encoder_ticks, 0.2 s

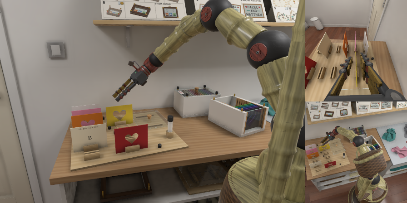R joints -4 31 20 72 58 59 71, 753 254 170, 13 74 -66, 99 -17 1, 26. Torso joints 115. Base. Camera -204 584 487, 83 -46 -32, -48 -87 0
2003,2397,2277,2868,2710,2723,2851,26,115,0,0,2048

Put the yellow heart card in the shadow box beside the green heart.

2003,2407,2290,2870,2722,2711,2828,26,114,0,0,2048
